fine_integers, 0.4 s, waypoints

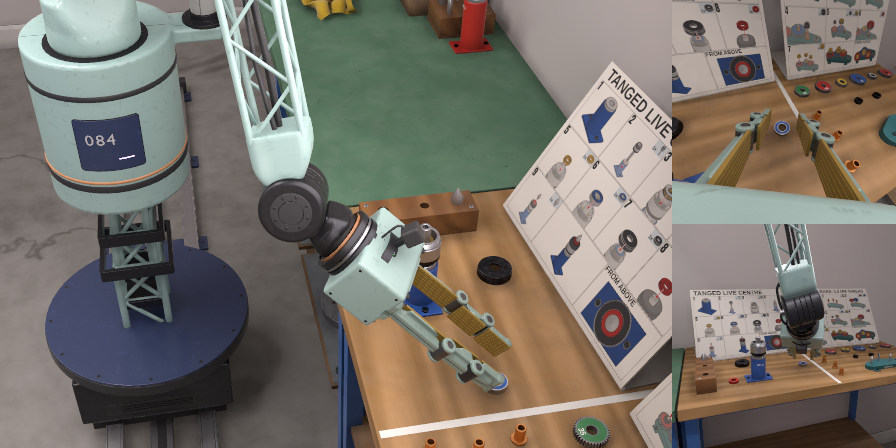R 853 510 54, 36 70 -61, 88 -47 -1, 53. Camera 1600 154 940, -76 15 -63, 19 98 0
85343,50975,5372,-21191,-12697,-10286,5264

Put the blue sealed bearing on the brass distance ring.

85660,51891,3183,-21325,-12585,-10457,5263
